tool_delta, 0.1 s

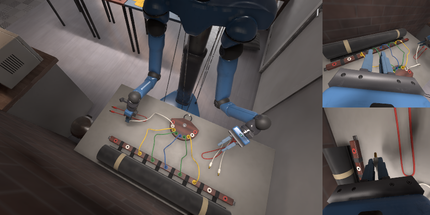R -246 975 370, -34 89 -31, 35 42 84, 14. L 303 774 142, -79 43 -45, -49 1 87, 22. Base. Camera 1080, -1 90 43, 100 1 0

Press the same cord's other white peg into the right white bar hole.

R486439511503478508486 L500500500 B500500500
